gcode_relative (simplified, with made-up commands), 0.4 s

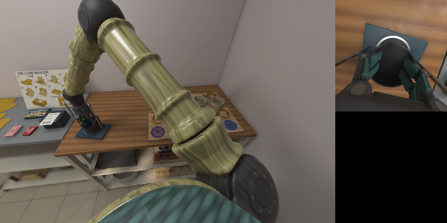R 850 -65 73, 1 0 -100, 78 62 1, 67. Base. Head -44 43. Camera 110 -58 677, 53 -51 -68, -69 -72 0

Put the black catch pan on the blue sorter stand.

G91 G1 X-5.5 Y7.3 Z-1.7 A0.0 B0.0 C0.0 S68.3
